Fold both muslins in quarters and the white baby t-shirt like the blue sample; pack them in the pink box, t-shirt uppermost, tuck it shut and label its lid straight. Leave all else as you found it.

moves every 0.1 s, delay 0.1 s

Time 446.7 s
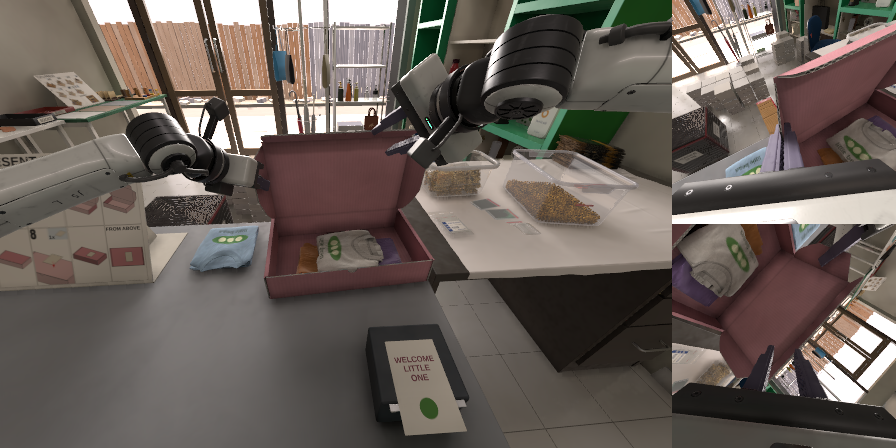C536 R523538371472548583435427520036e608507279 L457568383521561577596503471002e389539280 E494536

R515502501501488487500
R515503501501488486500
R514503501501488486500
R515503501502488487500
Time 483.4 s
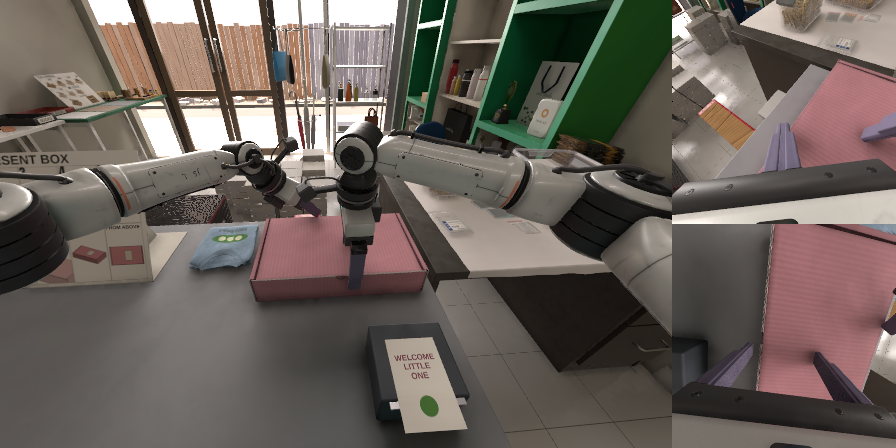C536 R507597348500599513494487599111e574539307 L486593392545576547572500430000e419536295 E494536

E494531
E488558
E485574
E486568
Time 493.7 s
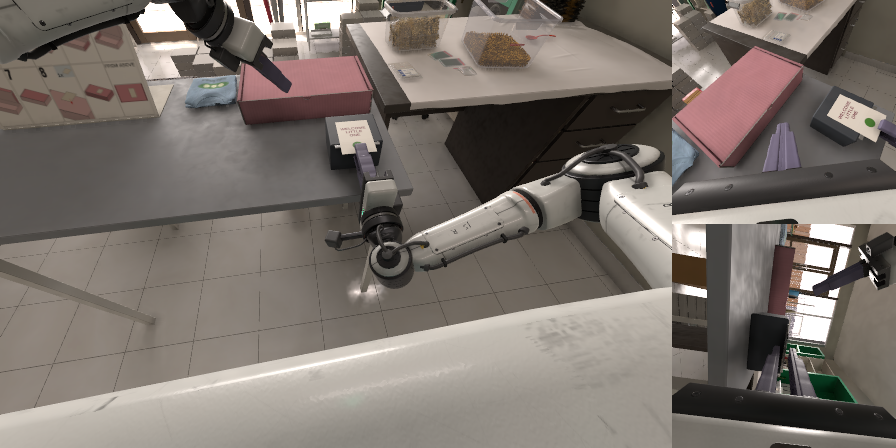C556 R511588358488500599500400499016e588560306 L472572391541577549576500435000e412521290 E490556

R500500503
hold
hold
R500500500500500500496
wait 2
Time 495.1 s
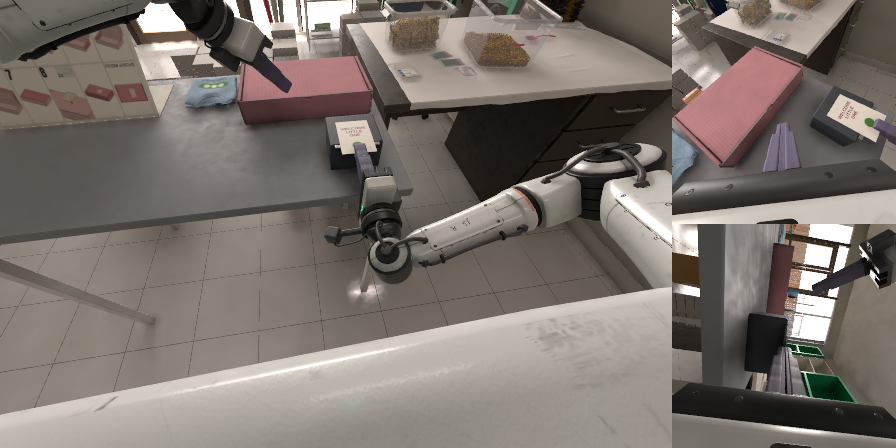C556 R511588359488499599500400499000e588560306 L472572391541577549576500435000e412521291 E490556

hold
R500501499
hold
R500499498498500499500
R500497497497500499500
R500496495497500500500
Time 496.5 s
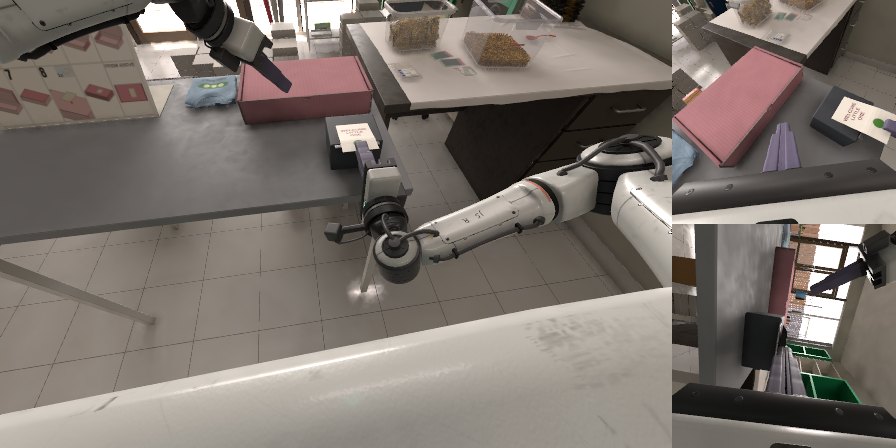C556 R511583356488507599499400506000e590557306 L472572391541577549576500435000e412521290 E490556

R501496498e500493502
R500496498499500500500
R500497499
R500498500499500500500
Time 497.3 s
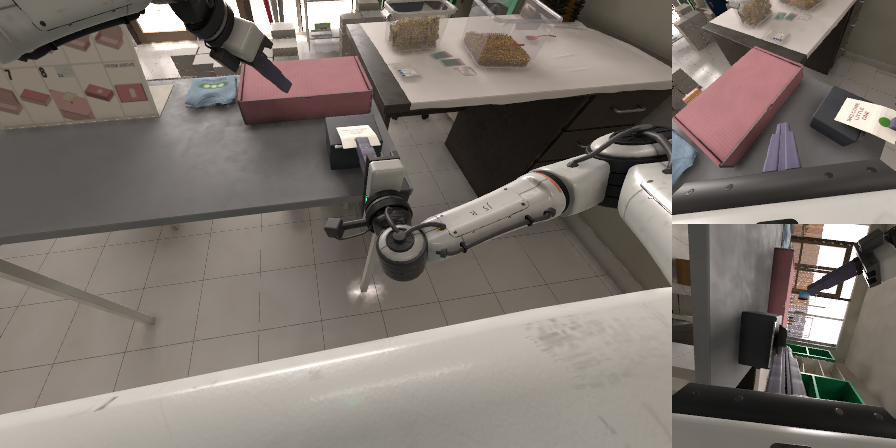C556 R512581355488510599498400509000e590555307 L472572391541577549576500435000e412521290 E490556

R499492499499500500500
R498486500498500500500
R497481500498500500500
R496480499497500500500
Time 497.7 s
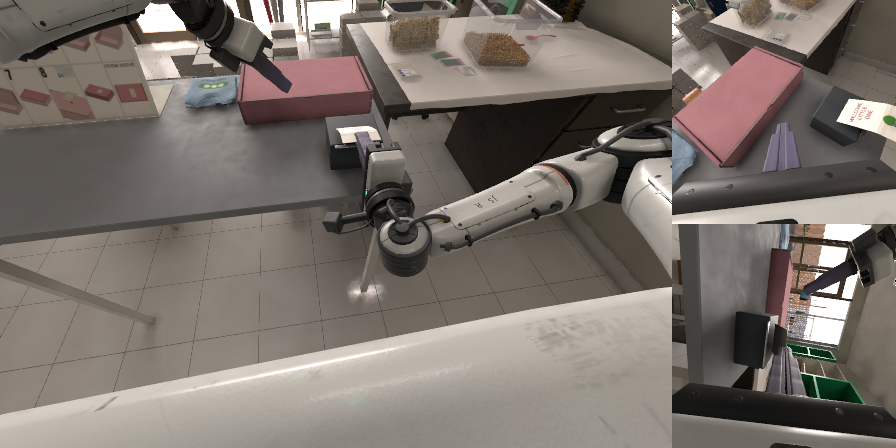C556 R511575355488512599498401512000e590552307 L472572391541577549576500435000e412521290 E490556

R494481499496500500500
R491485499497500499500
R488489499497500499500
R484491500496500500500
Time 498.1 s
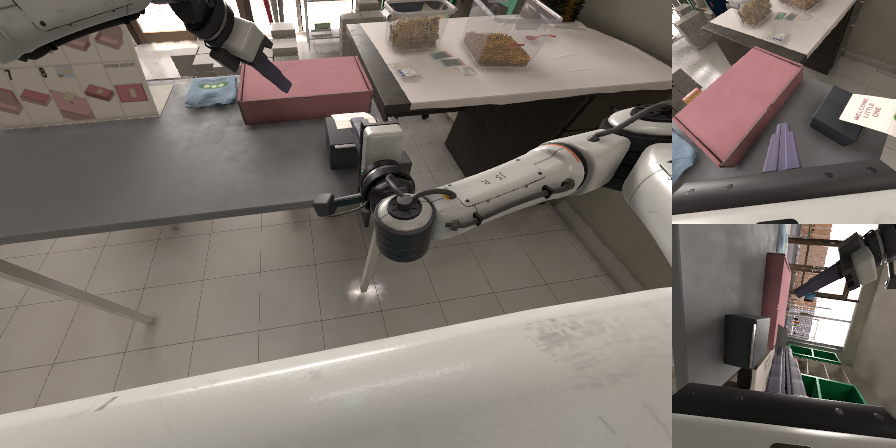C556 R507569355488517598498402517000e587548310 L472572391541577549576500435000e412521290 E490556

R480493499496500500500e479493509
R478495499497500500500
R478496500497499499500
R483498500
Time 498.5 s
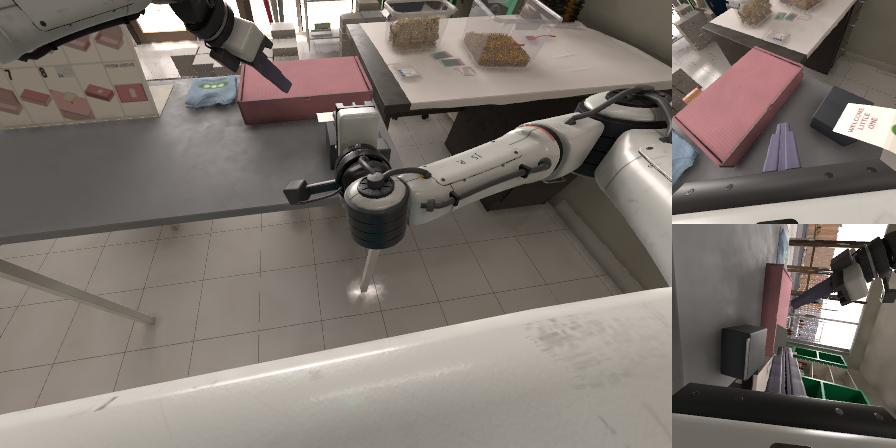C556 R498566355487523597497403523000e578547313 L472572391541577549576500435000e412521290 E490556

R489499499499500500500
R495500500
hold
hold
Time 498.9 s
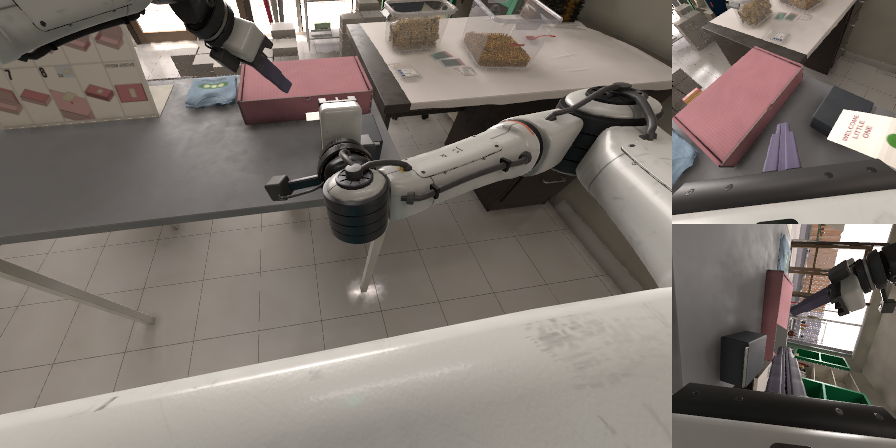C556 R495566355488524596497403524000e574547314 L472572391541577549576500435000e412521290 E490556

hold
B501500500
B507500500
B517500500
R499501501 B529500500
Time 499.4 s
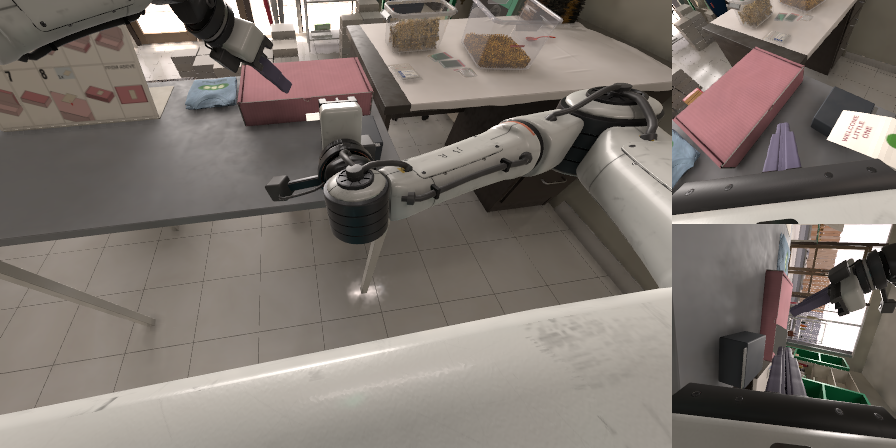C556 R495566355487524596497403523000e574547314 L472571391541577549576500435000e412521291 E490556

B540500500
B550500500
R500501501 B557500500
B561500500
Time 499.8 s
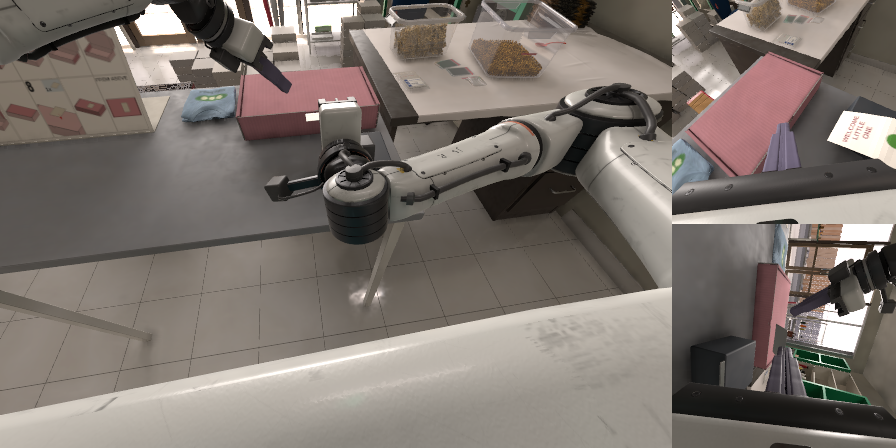C556 R495566355487524596497403524000e574547314 L472572391541577549576500435000e412521291 E490556

B563500500
B563500500
B560500500
B555500500
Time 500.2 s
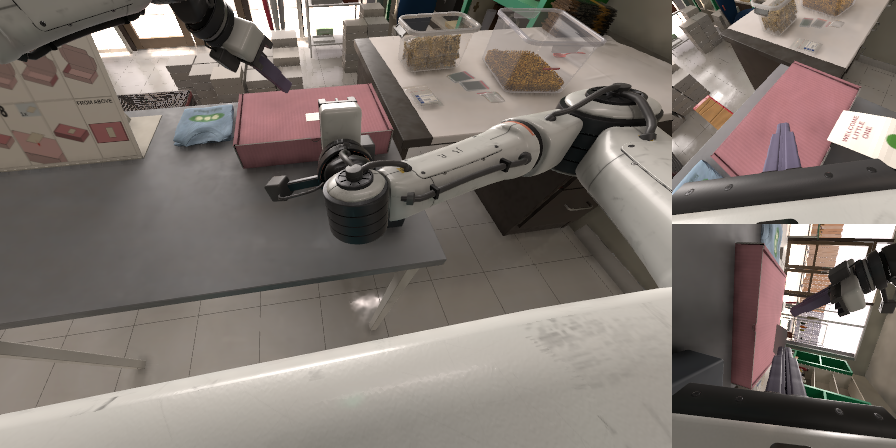C556 R495566354487524596497403524000e574547314 L472572391541577549576500435000e412521290 E490556

B548500500
B540500500
B530500500
B518500500
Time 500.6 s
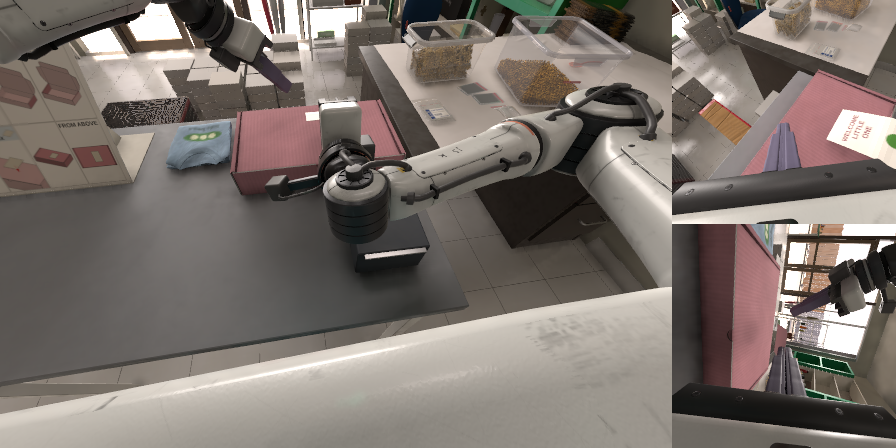C556 R495566354487524596497403524000e574547313 L472572391542577548576500435000e412521290 E490556

hold
hold
hold
hold
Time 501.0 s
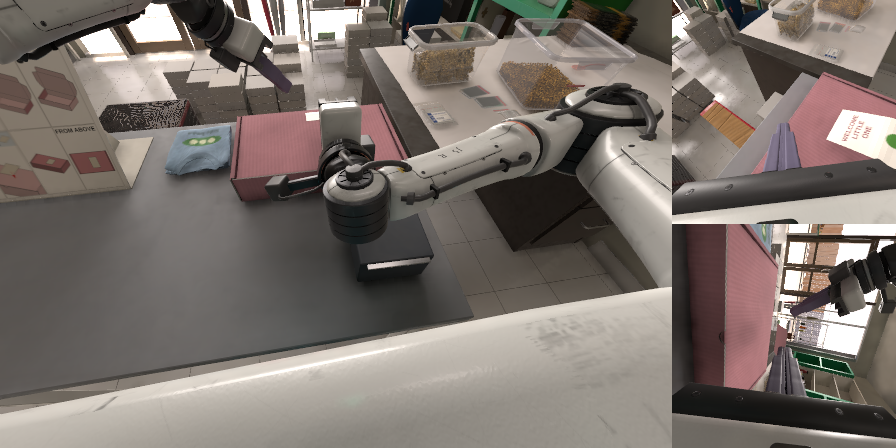C556 R495566355487524596497403523000e574547314 L472572391542577549576500435000e412521291 E490556

hold
hold
hold
R499502502
R499504505499500500500
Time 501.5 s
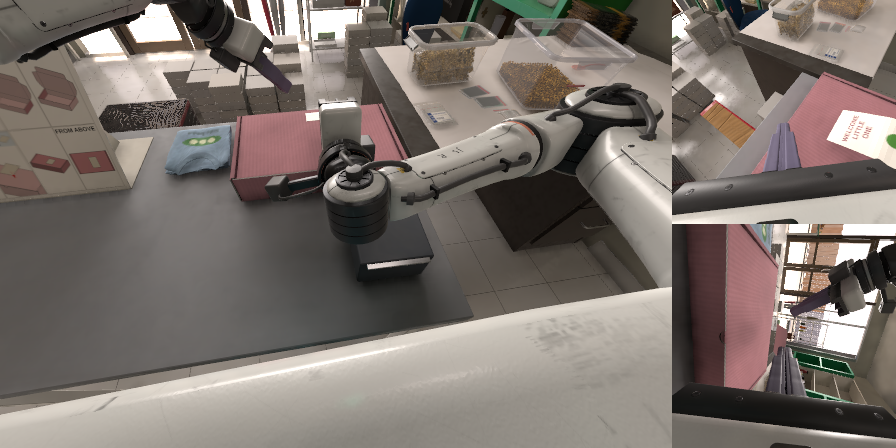C556 R495566355487524596497403524000e574547314 L472572391541577549576500435000e412521290 E490556

R498507509498500500500
R498510513498500500500
R497511514498499499500
R497511513497499499500
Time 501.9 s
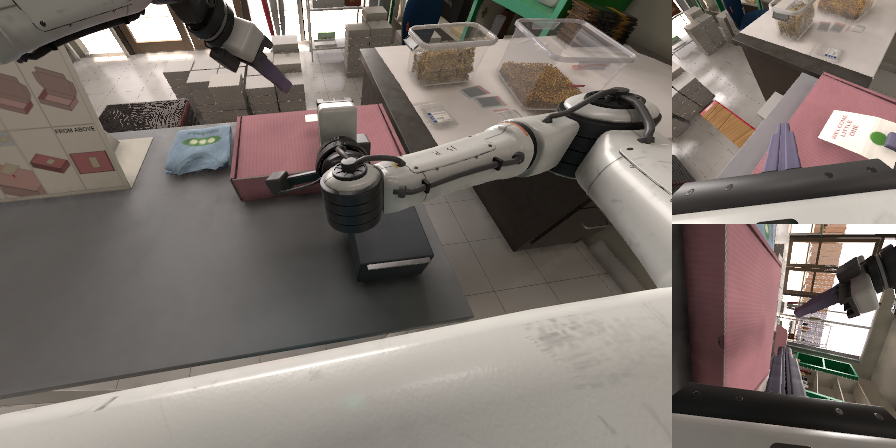C556 R494570360487527596496404526000e575548313 L472572391541577549576500435000e412521290 E490556

R497511513497499500500
R497510513498499500500
R498508510498500500500
R498505506
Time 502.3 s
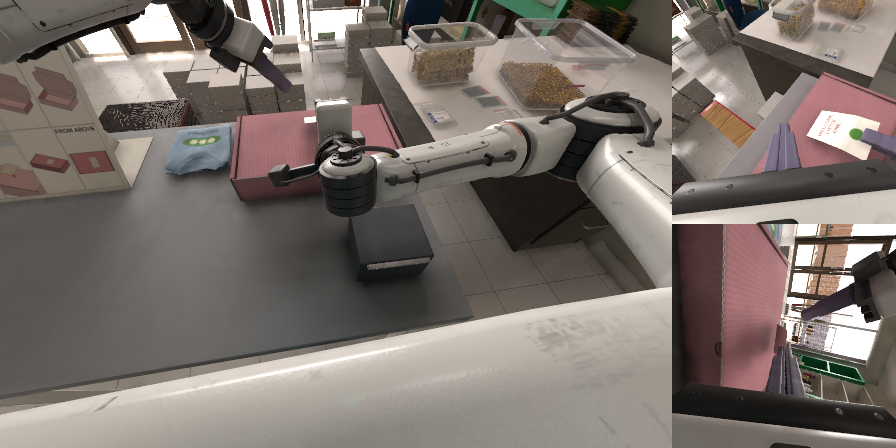C556 R493575365487530594496405530000e575549313 L472572391541577549576500435000e412521290 E490556

R498502502
R500501501
hold
hold
L501500499
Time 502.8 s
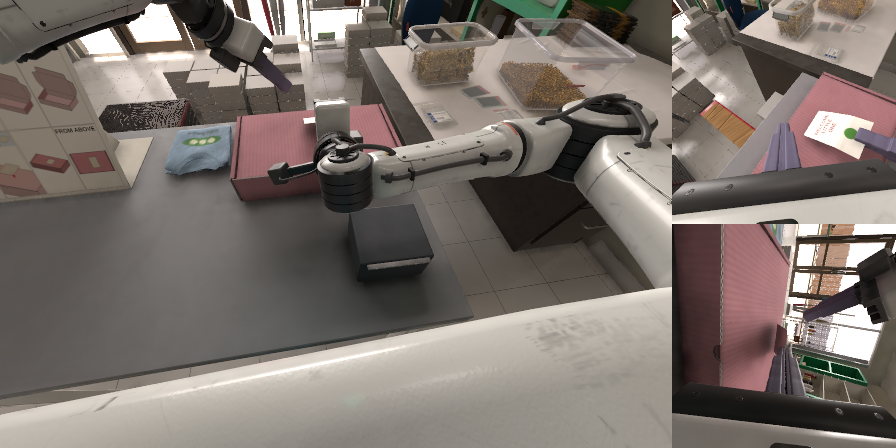C556 R492575366487531594496405530000e575549313 L472572391541577549576500435000e412521290 E490556

R500501500 L503501499
R500502499 L505501498
R501504499 L507502496
R501505499 L509503494
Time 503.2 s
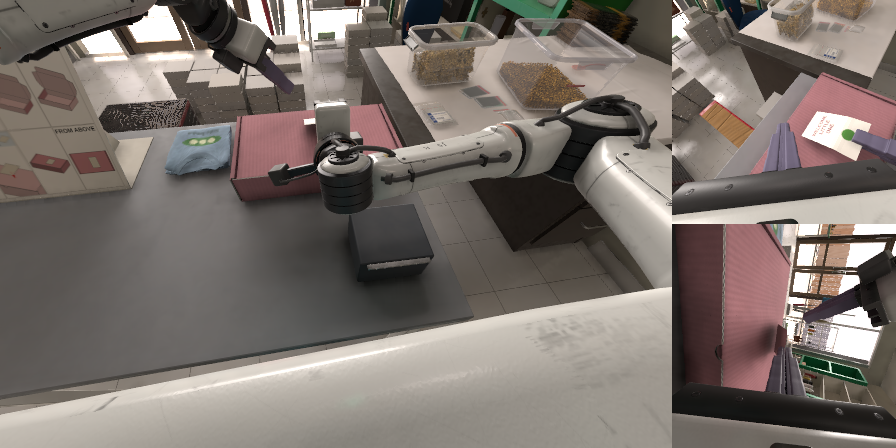C556 R492576366487531594496405530000e575550313 L474572390542577549576500435000e412521290 E490556

R500505499499499500500 L511504494
R500505498 L513504493
R500505498500500500500 L514504493
R500506498 L513504493
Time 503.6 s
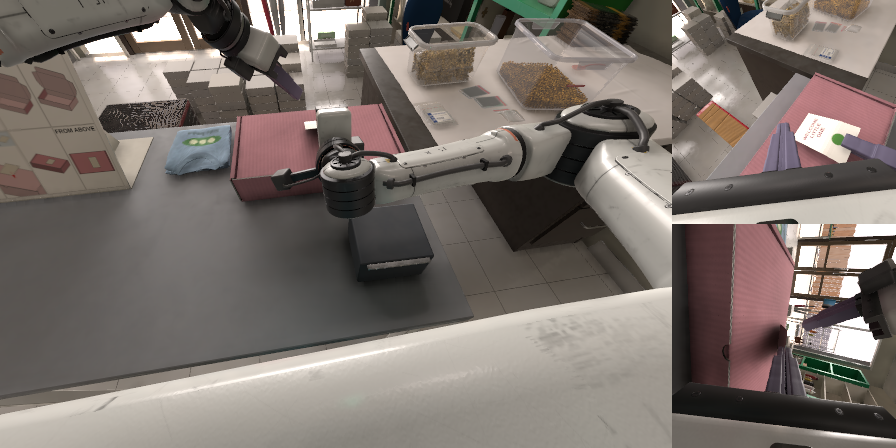C556 R492578365486531594496405531000e576551313 L479574387541577549576500435000e412520290 E490556

R500506497 L512505493
R501505497 L512506493
R501505497 L512506494
R501506498e499500500 L511507494
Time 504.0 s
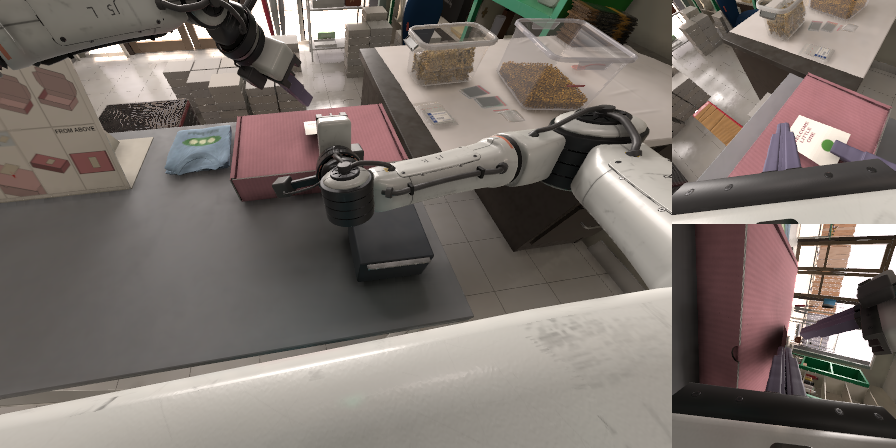C556 R493581364486531594496405531000e576553312 L485577384541577549576500435000e413519290 E490556

R500506498 L510508494
R500504499 L509510495
R500505499 L509511495
R500505499 L508510496
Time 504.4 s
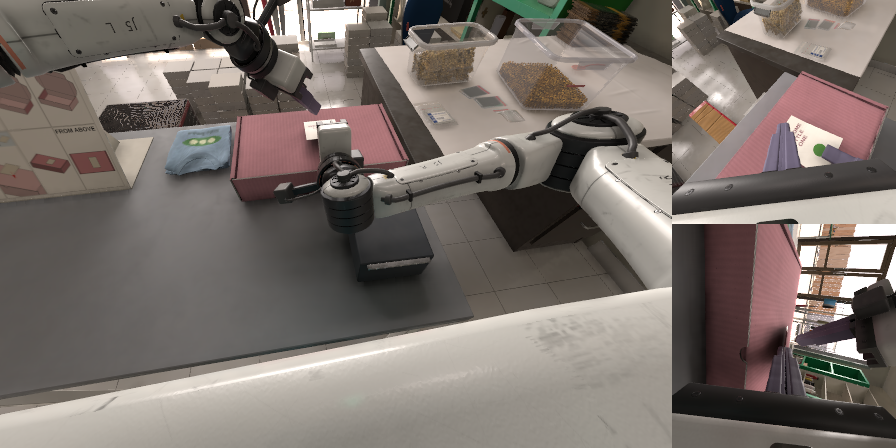C556 R493583363486531594496405531000e575553312 L489581382541577549576500435000e414519291 E490556

R500504499 L506507497
L503505498
R500501500 L502503499
L501502499
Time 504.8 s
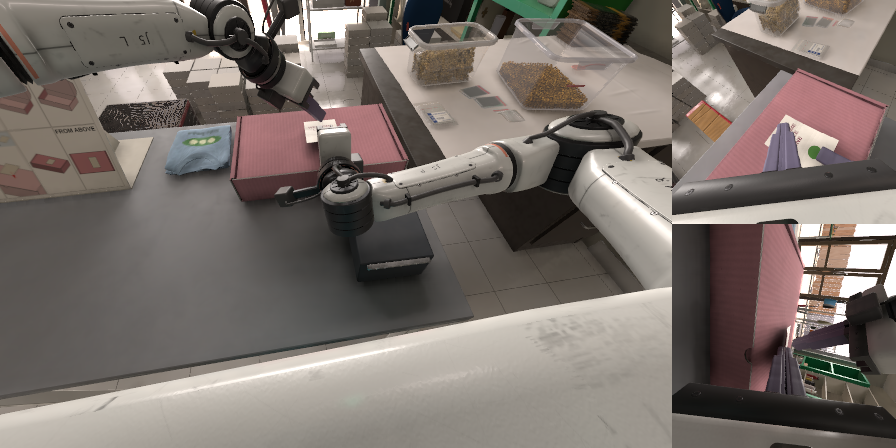C556 R493584363486531594496405531000e575554312 L491583381542577549576500435000e415520291 E490556

hold
hold
hold
R500501500 L500501501
R500502500 L500503501
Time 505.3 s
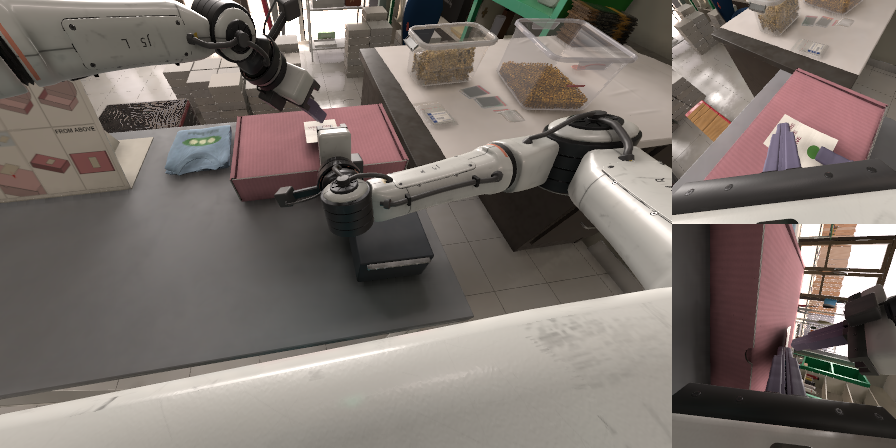C556 R493585363486531594496405531000e575554312 L491584381541577549576500435000e415520291 E490556

R500503501 L500505500
R500502501 L500506500
R500502500 L500506500
L500504500
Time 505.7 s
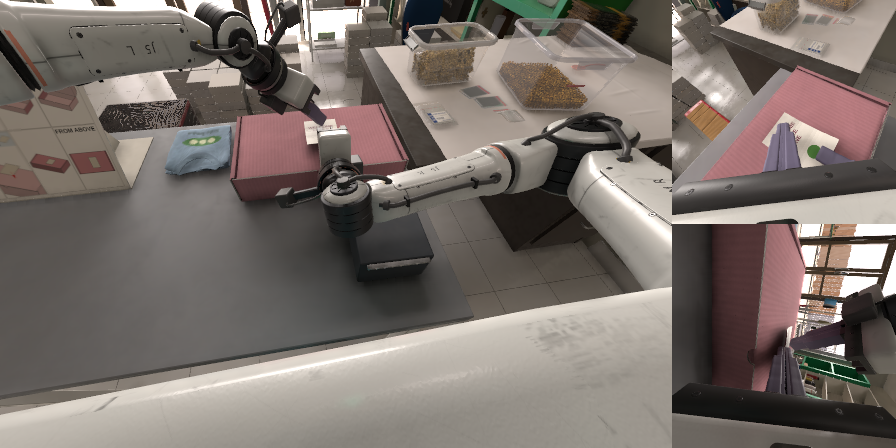C556 R493586363486531594496405531000e575554312 L491586381542577549576500435000e415521292 E490556

R500501500 L500502500
L500501500
hold
hold
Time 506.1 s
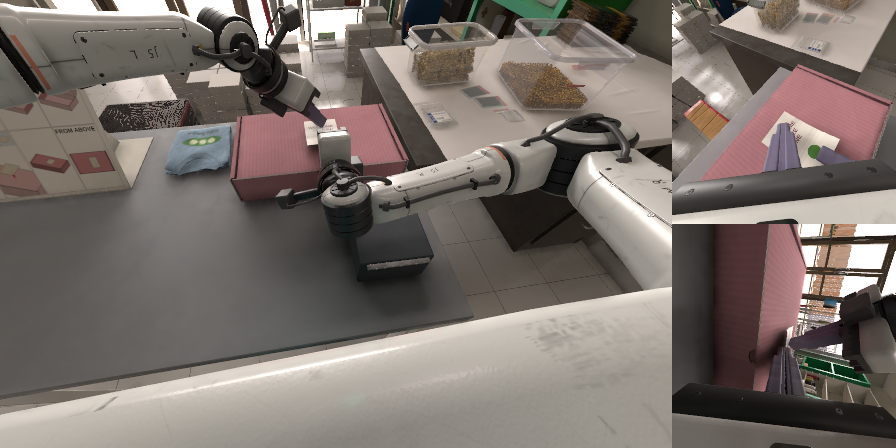C556 R493586363486531594496405531000e575555312 L491587381542577549576500435000e415522292 E490556

hold
L500502500
L500504500
L500505500
L500505500
L500506500
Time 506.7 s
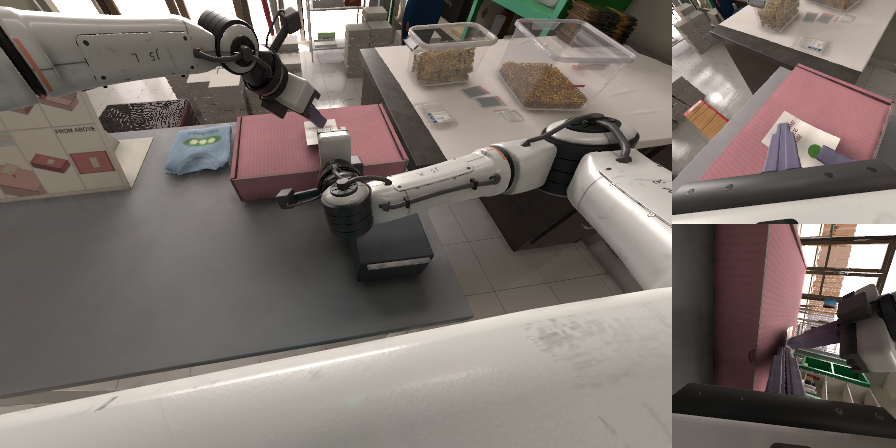C556 R493586363486531594496405531000e575555312 L491587381542577549576500435000e415522292 E490556

L500507500
R500500500500500500500
hold
hold
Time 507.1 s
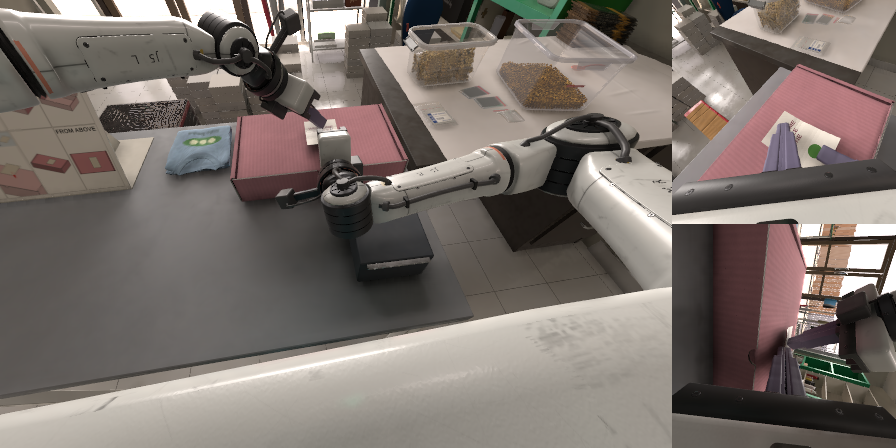C556 R493586363486531594495405531000e575554312 L491587381542576549576500435000e415522292 E490556

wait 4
R500500501500500500514
hold
R499498501
R499498501
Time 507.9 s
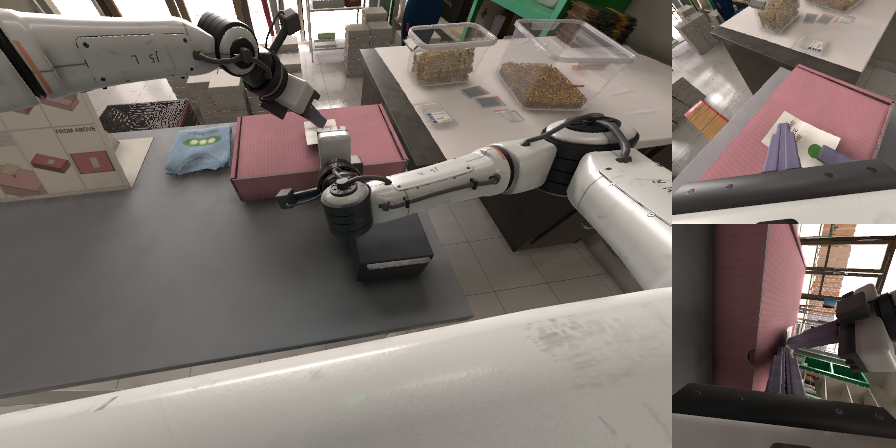C556 R493585364486531594495405530014e575554312 L491587381542576549576500435000e414522292 E490556

R500499500
R501499500
R501500499
R501501497
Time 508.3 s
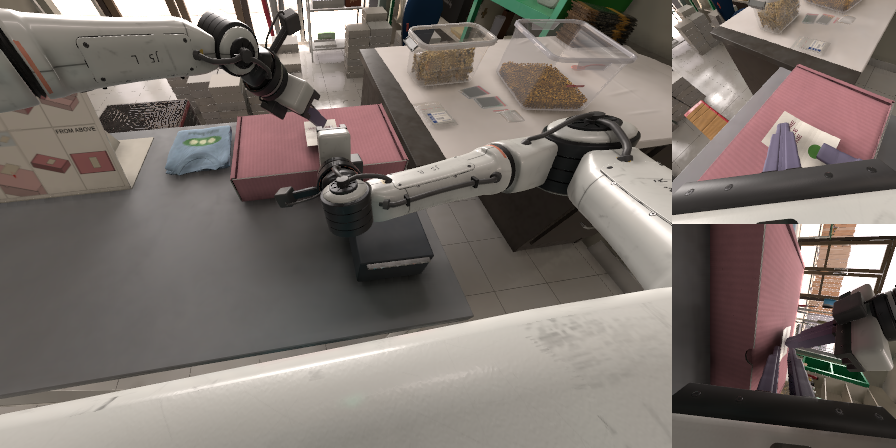C556 R493585363486531594495405530014e575554312 L491587381542576549576500435000e414522292 E490556

R501501493
R502501490
R502501489
R502500488
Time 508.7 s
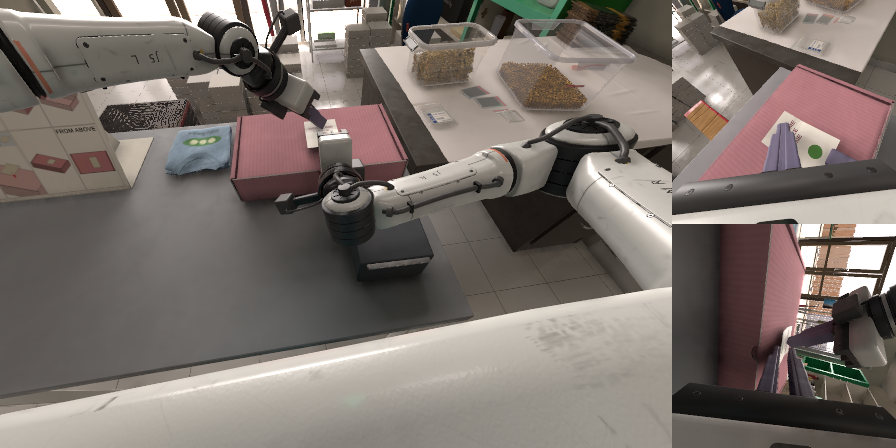C556 R493584359486531594495405530014e575555312 L491587381542576549576500435000e415522292 E490556

R502499486
R502498485e496499501
R502497486
R501497489
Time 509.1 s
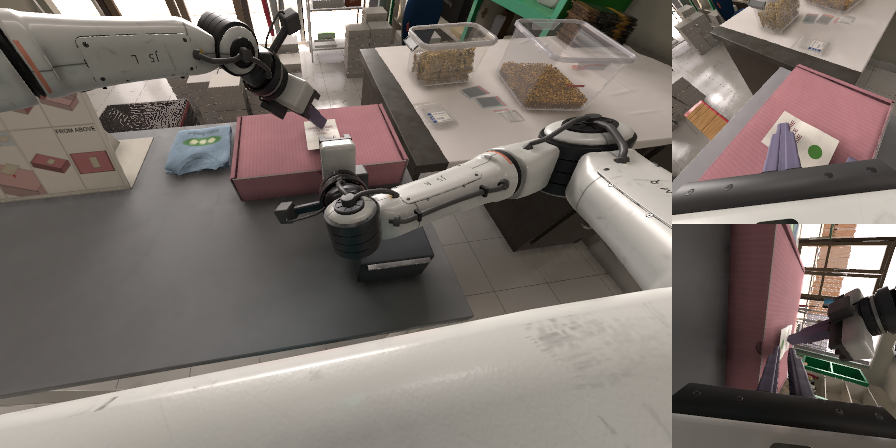C556 R494583353486531594495405531014e575554312 L491587381542576549576500435000e415522292 E490556

R501498494
hold
R500500501
hold
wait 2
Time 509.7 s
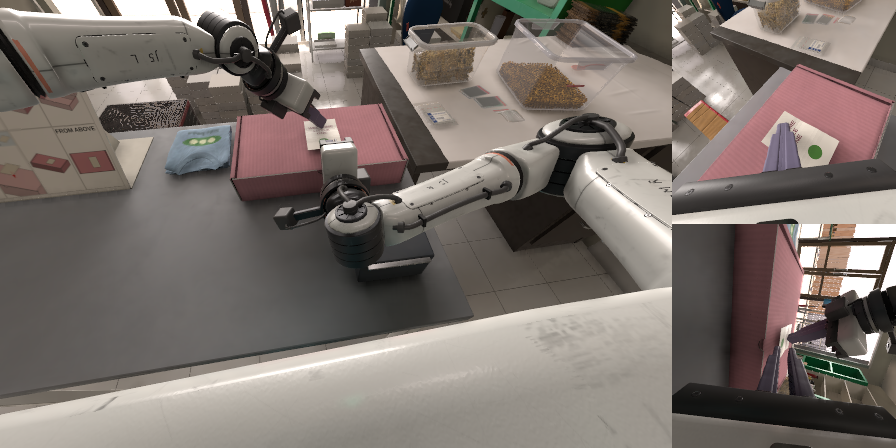C556 R494582352486531594495405530014e574555312 L491587381542576549576500435000e414522292 E490556

R500500501499500500500 L499504499
R500499502497500500500 L498501498
R500496502496501499500 L496496498
R499494502494501499500 L495491498
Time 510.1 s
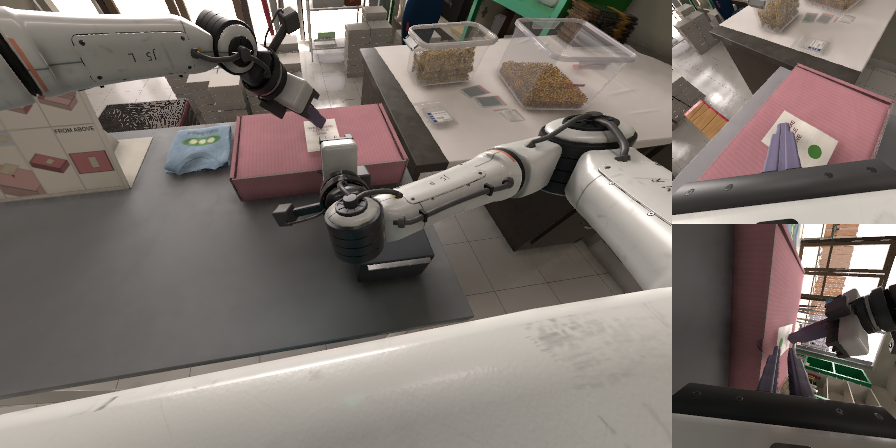C556 R494581352487534593495406534014e574554312 L490587380542577549576500435000e414521291 E490556

R499493503491500499500 L495485498
R500493504489500499500 L493483497500500500540
R499493505487500498500 L490483496
R498496507486500498500 L488484495500499500500
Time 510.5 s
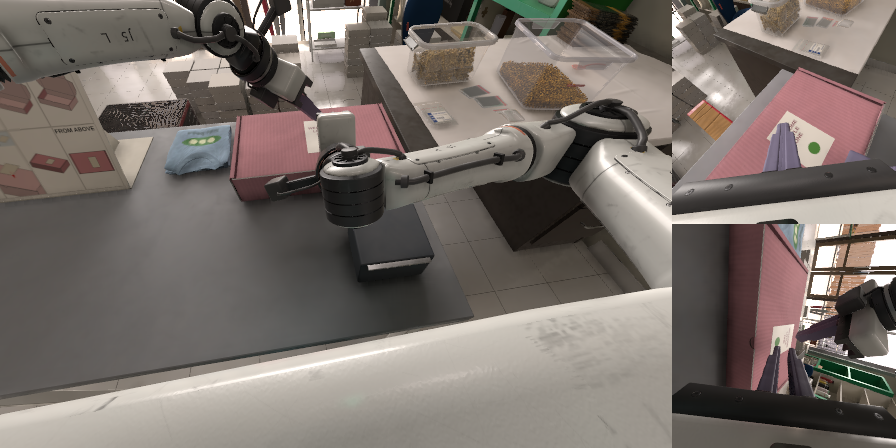C556 R494578354488549586493413549014e575549313 L487580379542577549576500435001e410518289 E490556

R498498508485500498500 L486485495500497500500
R499499508484499498500 L484487494500496500500
R498500509484499499500e499487502 L481489494500496500500
R498500510485500499500e497490502 L480491493499496500500
